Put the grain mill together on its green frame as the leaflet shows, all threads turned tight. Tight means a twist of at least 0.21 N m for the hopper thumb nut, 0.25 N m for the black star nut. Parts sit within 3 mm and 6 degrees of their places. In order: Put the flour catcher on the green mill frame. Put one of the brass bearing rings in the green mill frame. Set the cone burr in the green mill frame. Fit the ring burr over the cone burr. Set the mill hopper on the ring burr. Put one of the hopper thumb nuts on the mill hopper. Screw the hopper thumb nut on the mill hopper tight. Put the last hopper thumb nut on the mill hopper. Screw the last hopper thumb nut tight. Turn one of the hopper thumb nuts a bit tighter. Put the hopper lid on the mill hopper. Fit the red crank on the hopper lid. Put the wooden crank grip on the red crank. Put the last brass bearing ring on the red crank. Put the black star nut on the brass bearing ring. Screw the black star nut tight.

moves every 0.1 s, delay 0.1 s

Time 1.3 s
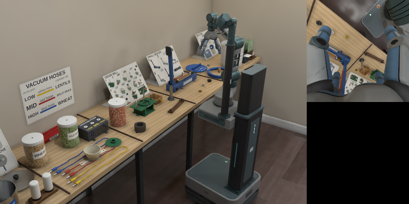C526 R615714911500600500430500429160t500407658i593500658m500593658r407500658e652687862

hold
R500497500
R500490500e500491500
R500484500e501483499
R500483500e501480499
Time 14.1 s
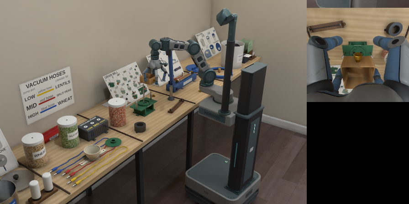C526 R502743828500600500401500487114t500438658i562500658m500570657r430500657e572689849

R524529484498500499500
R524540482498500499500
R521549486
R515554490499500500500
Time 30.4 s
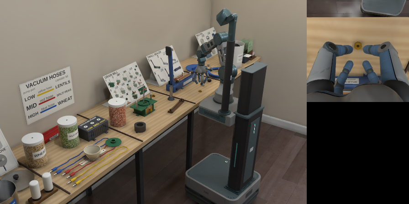C526 R603796936501600500401501487043t500469658i531500658m500531658r469500658e631685889

R500513500
R500526500500500501500
R500533499
R500532500
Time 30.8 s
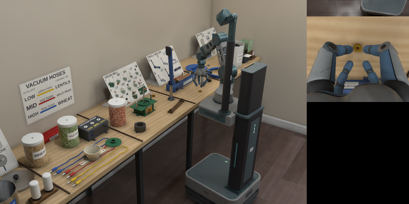C526 R602805936500600500401500487043t500469658i531500658m500531658r469500658e628687894

R500528500e494513516
R500522500e496511512
R501516500
R500512499
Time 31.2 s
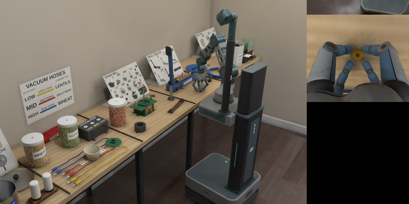C526 R603815936500600500401500487043t500469658i531500658m500531658r469500658e626692900

R500507500
R500506499
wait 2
R500504499t500499500
R500503500t500504500i495500500m500495500r505500500
hold
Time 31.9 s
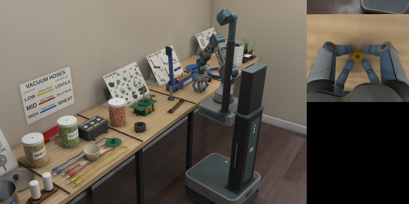C526 R602815936500600500401500487043t500469657i531500657m500531657r469500657e625692900

Rt500505500
Rt500505500i495500500m500495500r505500500
Rt500505500i495500500m500495500r505500500
R500503499t500505500
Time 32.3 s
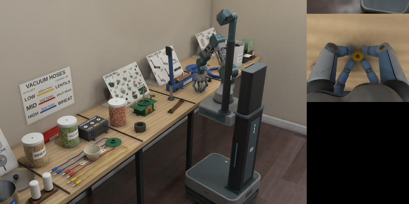C526 R602815937500600500401500487032t500475657i526500657m500526657r474500657e625692900

Rt500505500i495500500m500495500r505500500
Rt500499500i495500500m500498500r505500500
Rt500501500i499500500m500499500r501500500
Rt500504498i495500497m500495497r504500497
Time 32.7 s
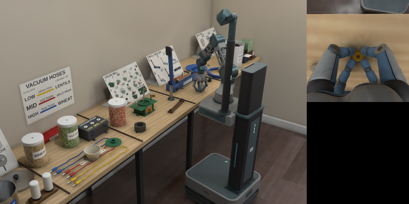C526 R602815936500600500401500487027t500477658i523500658m500523658r478500658e625692900

Rt500508497i490500495m500490495r509500495
Ri489500495m500489495r511500495
hold
hold
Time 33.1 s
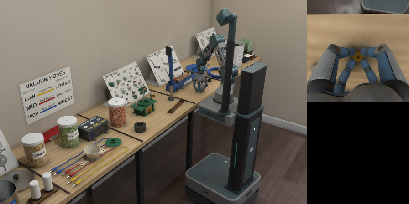C526 R602815936500600500401500487024t500479657i522500657m500522657r479500657e625692900

R500501500r509500496
hold
R500500499
R500499499
hold
R500498500
hold
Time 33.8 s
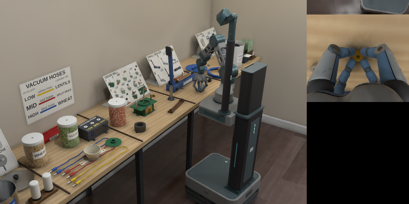C526 R602815936500600500401500487024t500479657i522500657m500522657r479500657e626692900

R500497500
R500496500
R500494500
R500486500
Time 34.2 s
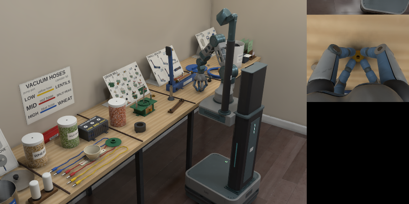C526 R602813936500600500401500487024t500479657i522500657m500522657r479500657e626691899

R500477500
R499466498
R495458495
R485455483
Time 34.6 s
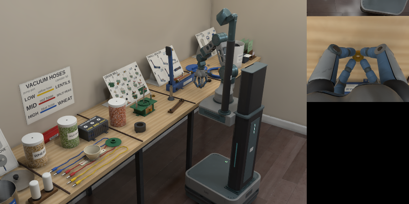C526 R602800935500600500401500487024t500479657i522500657m500522657r479500657e631686891

R476456471
R470460462
R467463459499500500500
R465465458
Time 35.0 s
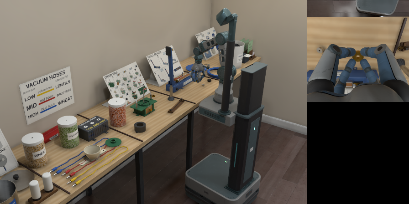C526 R590782921500600500401500487024t500479657i522500657m500522657r479500657e634681876

R465466457
R466466457
R466465458t500507497i490501496r509501496
R465465458
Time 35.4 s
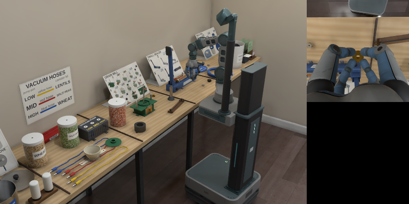C526 R576768904500600500401500487024t500479657i522500657m500522657r479500657e636680869

R464467458
R461471458
R458476459
R452485461
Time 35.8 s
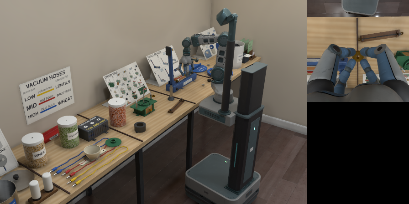C526 R561755886500600500401500487024t500479657i522500657m500522657r479500657e630680868

R448492463
R446497465
R446500466
R447501466e450505495
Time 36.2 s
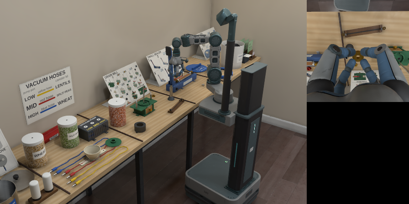C526 R538753871501600500401501487024t500479657i522500657m500522657r479500657e610680867

R446500466500500501500
R447500466
R446500466i491501496r509501497
R446500466
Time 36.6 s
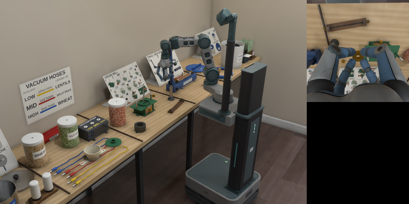C526 R516753856501600500401501487024t500479657i522500657m500522657r479500657e587684862

R447500467i491501496r509501496
R451501469
R457500473i491501496r509501496
R467500480i491501496r509501496
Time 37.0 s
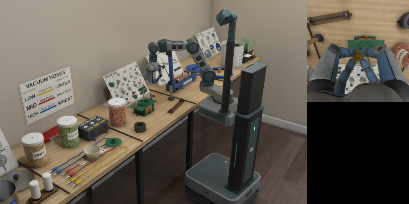C526 R495753843501600500401501487024t500479657i522500657m500522657r479500657e566690853

R477500485i491501496r509501496
R488500492i491501496r509501496
Ri491501496r509501496
Ri491501496r509501496
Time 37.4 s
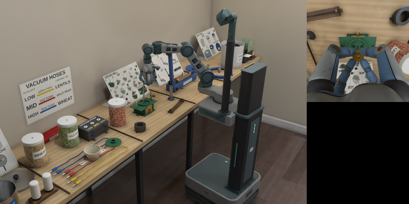C526 R489753839500600500401500487024t500479657i522500657m500522657r479500657e560693850

R500499501i491501496r509501496
Ri491502496r509502496
Ri491502496r509502496
R497500503i491502496r509502496
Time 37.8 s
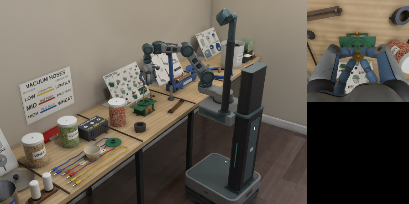C526 R488753839500600500401500487024t500479657i522500657m500522657r479500657e560693850

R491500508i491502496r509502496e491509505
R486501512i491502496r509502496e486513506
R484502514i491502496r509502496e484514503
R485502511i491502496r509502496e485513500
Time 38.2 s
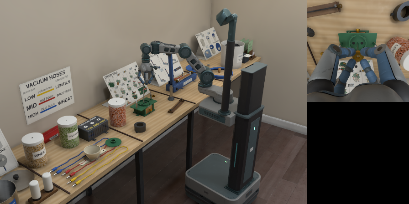C526 R483754844500600500401500487024t500479657i522500657m500522657r479500657e555697851

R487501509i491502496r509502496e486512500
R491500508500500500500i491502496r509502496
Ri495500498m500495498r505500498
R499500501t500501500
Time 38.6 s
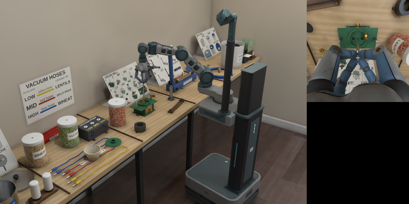C526 R480754847500600500401500487008t500485654i513500653m500513653r487500653e551701851

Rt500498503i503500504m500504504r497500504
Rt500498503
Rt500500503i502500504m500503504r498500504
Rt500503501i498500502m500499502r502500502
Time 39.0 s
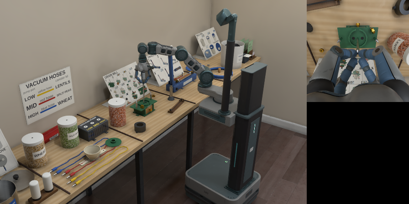C526 R479754847500600500401500487013t500484657i516500657m500516657r485500657e551701851

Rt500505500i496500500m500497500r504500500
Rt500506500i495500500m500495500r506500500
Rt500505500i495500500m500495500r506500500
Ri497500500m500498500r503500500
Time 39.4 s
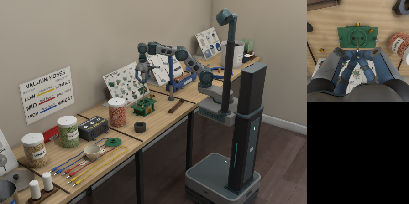C526 R479754846500600500401500487005t500489658i512500658m500513658r488500658e551701851

R500498494500495500500t500488499i513500500m500512500r486500499
R499495485500486500500t500488498i516500499m500516499r483500498e499496490
R498504471500474500500t500484499r485500499e498494483
R498522459500463500500m500508500e498497480
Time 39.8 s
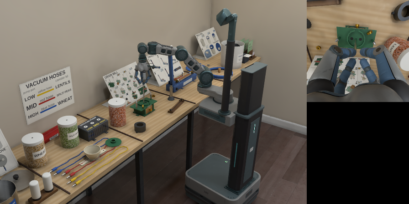C526 R479754840500600500405500468029t500477657i525500658m500526657r475500657e550699847

R498540460500464500500e498504483
R499550471500473500500
R500550484500485500500i501500500
R500544494500494500500
